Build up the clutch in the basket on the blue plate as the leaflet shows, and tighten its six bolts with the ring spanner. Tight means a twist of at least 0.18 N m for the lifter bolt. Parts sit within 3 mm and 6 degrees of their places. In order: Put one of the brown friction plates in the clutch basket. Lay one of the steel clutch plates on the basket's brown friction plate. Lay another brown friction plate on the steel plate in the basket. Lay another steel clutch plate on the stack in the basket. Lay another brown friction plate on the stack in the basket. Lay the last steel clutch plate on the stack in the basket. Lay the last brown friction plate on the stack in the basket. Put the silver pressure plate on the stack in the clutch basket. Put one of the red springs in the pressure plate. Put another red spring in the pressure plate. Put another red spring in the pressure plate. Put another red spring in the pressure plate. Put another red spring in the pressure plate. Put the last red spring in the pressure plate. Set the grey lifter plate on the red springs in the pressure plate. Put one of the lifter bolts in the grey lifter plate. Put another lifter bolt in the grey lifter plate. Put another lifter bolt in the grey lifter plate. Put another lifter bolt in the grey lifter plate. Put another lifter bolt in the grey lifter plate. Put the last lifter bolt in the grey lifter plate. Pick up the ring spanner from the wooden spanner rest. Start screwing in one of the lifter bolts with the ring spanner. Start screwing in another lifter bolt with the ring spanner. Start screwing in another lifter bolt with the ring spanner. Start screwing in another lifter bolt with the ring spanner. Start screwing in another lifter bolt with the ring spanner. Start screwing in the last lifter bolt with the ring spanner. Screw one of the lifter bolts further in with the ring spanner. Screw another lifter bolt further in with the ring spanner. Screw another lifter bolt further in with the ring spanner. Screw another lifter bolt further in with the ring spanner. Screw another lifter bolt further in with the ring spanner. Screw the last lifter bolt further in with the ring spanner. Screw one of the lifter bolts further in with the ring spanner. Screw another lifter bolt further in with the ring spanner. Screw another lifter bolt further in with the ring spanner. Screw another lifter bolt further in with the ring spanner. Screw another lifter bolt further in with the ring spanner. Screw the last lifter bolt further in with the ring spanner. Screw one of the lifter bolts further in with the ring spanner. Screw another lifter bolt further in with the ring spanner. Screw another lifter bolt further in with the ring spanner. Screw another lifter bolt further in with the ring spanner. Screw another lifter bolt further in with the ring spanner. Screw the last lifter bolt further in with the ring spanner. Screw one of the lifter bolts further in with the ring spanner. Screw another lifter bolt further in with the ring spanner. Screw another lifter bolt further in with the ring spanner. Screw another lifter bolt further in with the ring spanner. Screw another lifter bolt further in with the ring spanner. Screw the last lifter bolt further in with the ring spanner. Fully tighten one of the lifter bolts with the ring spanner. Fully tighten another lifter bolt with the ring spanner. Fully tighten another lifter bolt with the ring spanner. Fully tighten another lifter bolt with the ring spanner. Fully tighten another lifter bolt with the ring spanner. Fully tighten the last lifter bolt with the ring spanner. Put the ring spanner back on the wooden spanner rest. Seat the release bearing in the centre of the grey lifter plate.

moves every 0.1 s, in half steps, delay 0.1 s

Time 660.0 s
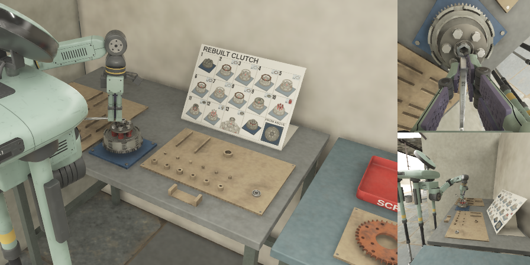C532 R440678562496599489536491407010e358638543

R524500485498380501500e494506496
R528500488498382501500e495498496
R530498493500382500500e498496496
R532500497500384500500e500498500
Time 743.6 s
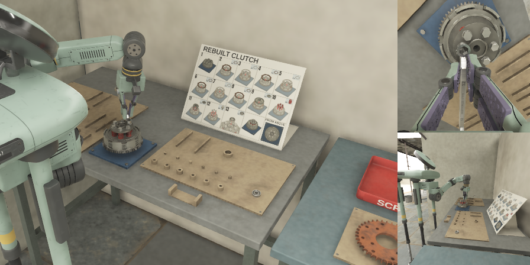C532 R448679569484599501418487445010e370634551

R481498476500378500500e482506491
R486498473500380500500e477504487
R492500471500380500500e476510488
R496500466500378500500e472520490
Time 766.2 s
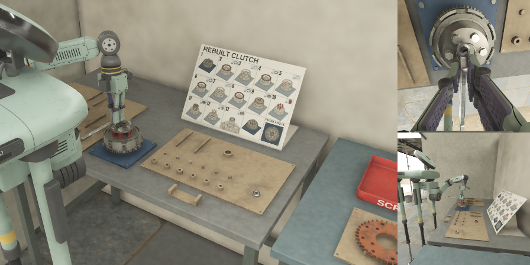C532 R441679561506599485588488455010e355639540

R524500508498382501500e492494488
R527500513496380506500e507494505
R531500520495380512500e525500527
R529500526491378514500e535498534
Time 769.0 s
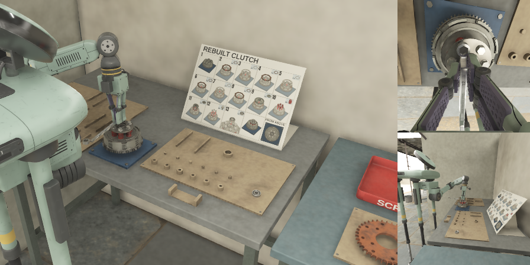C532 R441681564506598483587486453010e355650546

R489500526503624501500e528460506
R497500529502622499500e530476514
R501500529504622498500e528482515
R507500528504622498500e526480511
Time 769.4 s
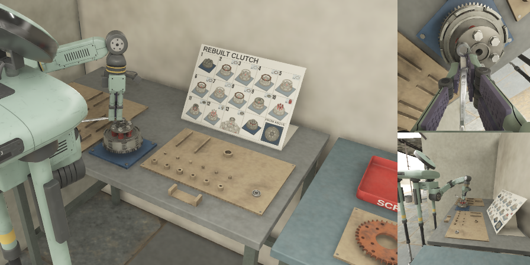C532 R438681569491598484521486403010e360643548

R511500526502620499500e524488512
R516500523501624497500e521488510
R519500519501624497500e515494508
R523498515501622497500e511492503
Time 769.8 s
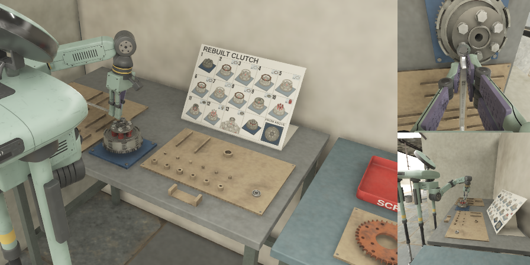C532 R440681574483599496440487421010e365641550

R525498510500620500500e508502507
R527498504500624500500e504502503
R527498500499618498500e496518506
R522498495499598498500e493510499
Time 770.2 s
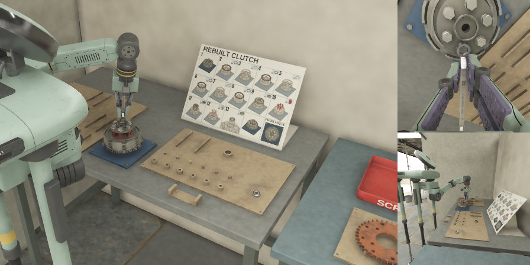C532 R445681576486598511401487495010e367640551

R517498494500574500500e493498495
R512498494500558500500e494502496
R511498495500548500500e495514503
R508498494499534498500e497514504
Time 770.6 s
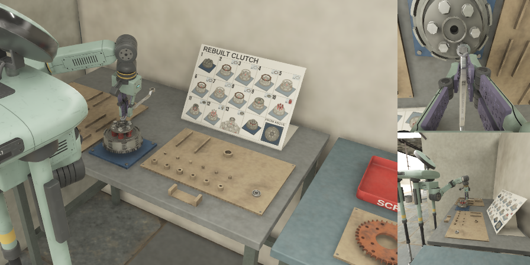C532 R448681575493599516411487544010e365642551

R504498495499522498500
R503498496500512500500
hold
R502498499500504500500
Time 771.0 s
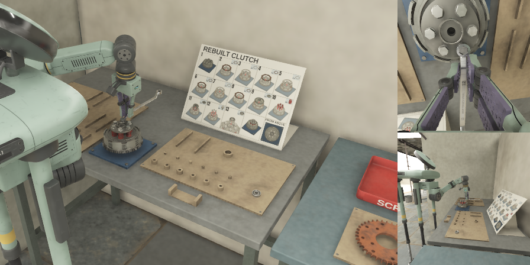C532 R448681575495599516417487554010e365644552

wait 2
R502498499500498500500
R500496500500492500500
R500490500
R500484500499490498500
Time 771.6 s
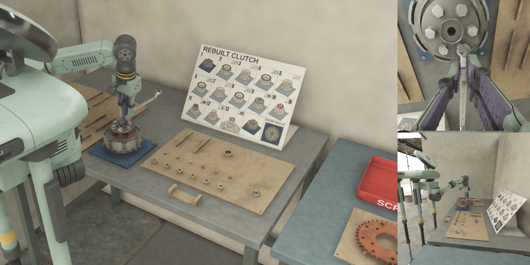C532 R448681575494599516416487552010e365643552

R496486500499474498500
R487494500500448500500
R477498498503416501500
R470500495502390499500e500470482
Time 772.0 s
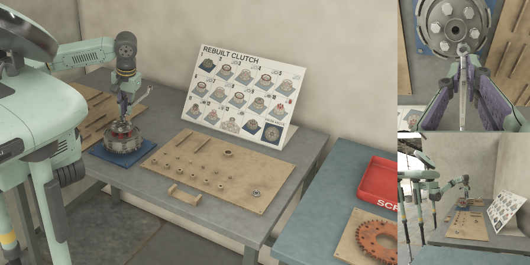C532 R446679574489599513403487519010e365638549

R469498491500380500500e498488492
R468500485499378498500e495500494
R469500480500378500500e487504493
R471500474500374500500e481508489
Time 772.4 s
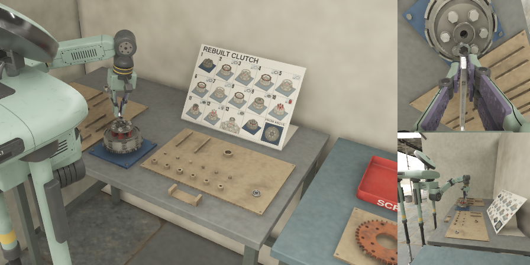C532 R440679572484599502416488447010e365636548

R477498469500376500500e479506486
R481500467500376500500e474508480
R486498464501376502500e470506477
R492500463498376501500e468506474
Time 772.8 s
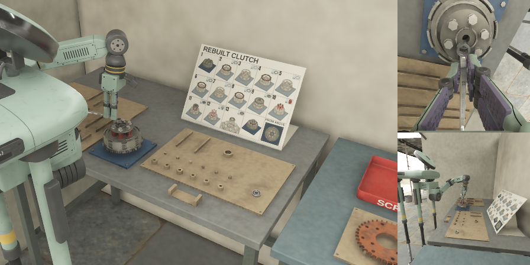C532 R435679565489599488498488401010e358638543

R500500464498380501500e467506472
R502500465500380500500e468500465
R509498469500380500500e469502466
R511498474500384500500e474510475
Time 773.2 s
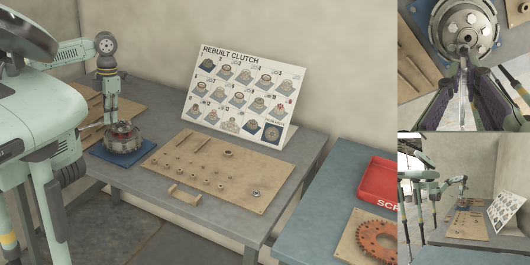C532 R435679558501599484567488427010e353638538

R515500477498384501500e476502472
R518500482498384501500e480494470
R520498487497382504500e494490483
R524498494496384509500e506502512
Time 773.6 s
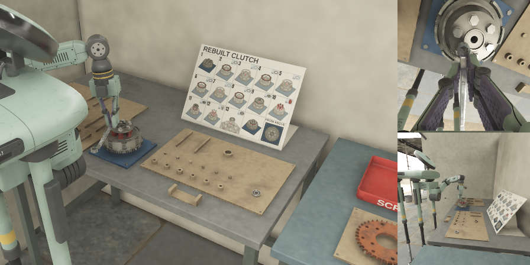C532 R439679554513599491599488510010e348638531

R524500503493380513500e522506534
R525500514489378514500e530504541
R519500519489392513500e529494530
R513502520488416511500e525500527
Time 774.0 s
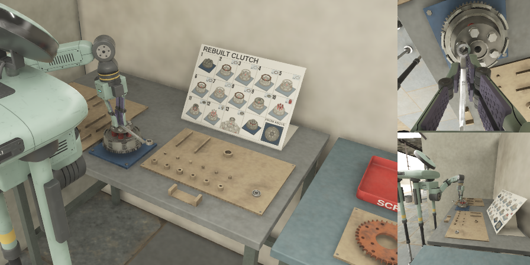C532 R444679555510599494566498575010e351638536

R507504514490448507500e515502520
R503506505495476503500e505504509
R499504498
R496502493503500496500
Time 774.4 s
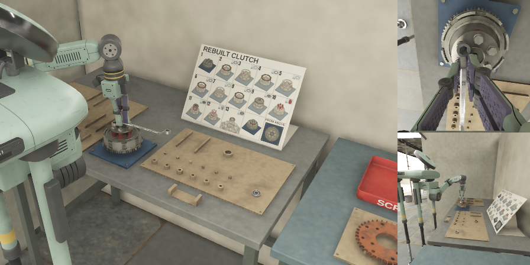C532 R445680558507599492539504592010e355638540

R495502491512500492500
R495504489525500487500
R497504490525500487500
R499500494514500493500
